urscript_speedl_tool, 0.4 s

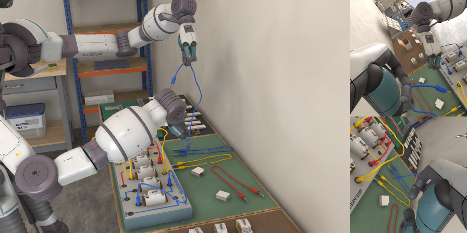R 20 623 1263, 42 90 14, -19 -7 98, 11, tips 24 36 133, 26 81 135, 9 54 92. L 36 394 1482, 0 100 -3, -25 3 97, 0, tips 25 -50 132, 28 -64 134, 9 -56 79. Base. Camera 843, -1 38 92, 100 4 0

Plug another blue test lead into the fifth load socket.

speedl(in_tool([-0.055, 0.193, 0.126, 0.07, 0.00, 0.04]), a=5) # right
rq_move(231) # right
set_thumb([0.000, 0.000, 0.000]) # right
set_index([0.000, 0.000, 0.000]) # right
set_middle([0.000, 0.000, 0.000]) # right
speedl(in_tool([-0.061, -0.002, 0.074, 0.02, -0.01, 0.00]), a=5) # left
rq_move(254) # left
set_thumb([0.000, 0.000, 0.000]) # left
set_index([0.000, 0.000, 0.000]) # left
set_middle([0.000, 0.000, 0.000]) # left
set_base([0.000, 0.000, 0.000])
